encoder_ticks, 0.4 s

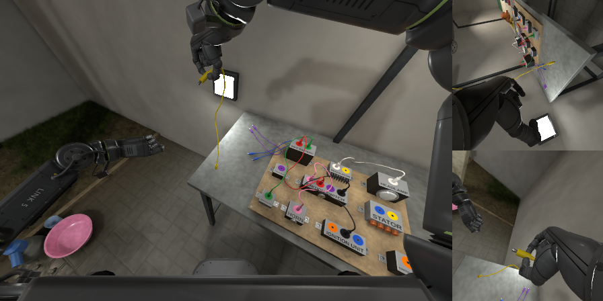R joints 124 23 -90 99 96 -69 41, 477 43 462, 7 -2 -100, 77 64 4, 1, tips 14 30 90, 16 48 91, 5 38 52, -9 36 47, -18 35 43. L joints -3 64 1 120 -81 41 73, 493 261 221, 86 -13 -50, 15 99 0, 32, tips 12 -9 91, 13 -70 92, 5 -37 62, -8 -34 56, -18 -33 49. Torso joints 820. Base. Head 0 50. Camera 130 2 621, 64 0 -77, 0 -100 0
3460,2308,1026,3173,3136,1260,2509,1,14,30,90,16,48,91,5,38,52,-9,36,47,-18,35,43,2013,2773,2056,3417,1124,2510,2882,32,12,-9,91,13,-70,92,5,-37,62,-8,-34,56,-18,-33,49,820,0,0,2048,2049,2617

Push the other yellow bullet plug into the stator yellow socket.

3519,2341,1035,3140,3203,1255,2260,0,16,42,84,18,37,85,5,38,52,-9,36,46,-18,35,43,2015,2774,2055,3416,1124,2511,2883,32,13,-8,92,13,-70,92,5,-37,62,-8,-34,55,-18,-33,49,820,0,0,2048,2047,2618
